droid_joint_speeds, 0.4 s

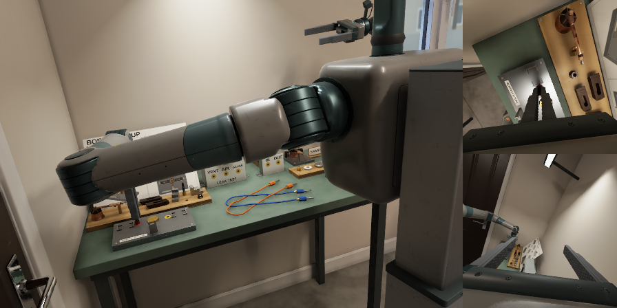R joints 58 40 7 111 -71 82 -25, 549 -245 562, 34 94 -7, 91 -30 28, 128. L joints 64 68 -68 92 -100 88 90, 575 523 56, 0 0 -100, 92 -39 0, 8. Torso joints 740. Base. Camera -408 618 546, 85 -41 -32, -46 -88 -10

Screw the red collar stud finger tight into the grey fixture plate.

[0.00, 0.00, 0.00, 0.00, 0.00, 0.00, 0.00, 0.00, 0.05, 0.00, -0.06, -0.02, 0.02, 0.00, -2.09, 1.00, 0.000, 0.000, 0.000, 0.000]
